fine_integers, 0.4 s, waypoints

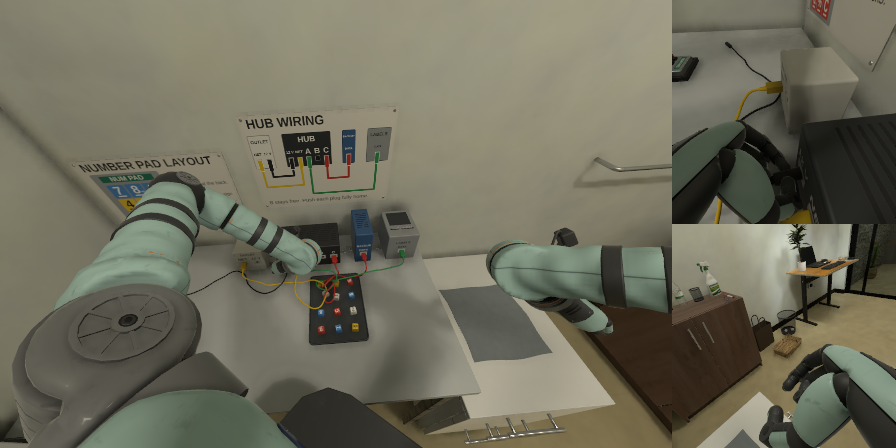R 493 -210 225, 71 -28 -65, -49 -86 -16, 10, tips 14 23 91, 14 56 92, 5 36 62. L 385 437 40, 58 31 -75, 72 -62 30, 1, tips 13 -29 90, 15 -47 93, 5 -37 53. Base. Head 32 40. Camera 103 46 632, 60 41 -69, 53 -85 -4
49287,-21034,22489,26735,-8144,12852,1044,1433,2329,9090,1429,5636,9160,506,3630,6243,38542,43688,3962,-26012,-13675,-11025,59,1322,-2924,9014,1550,-4743,9323,540,-3742,5317,0,0,0,5575,6940

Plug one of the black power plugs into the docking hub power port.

49304,-21049,22468,26731,-8146,12866,1043,1441,2327,9091,1409,5687,9214,504,3642,6207,38707,44018,3792,-25928,-13773,-11003,439,1350,-2625,9012,1543,-4993,9317,538,-3740,5327,1,-3,0,5570,6940
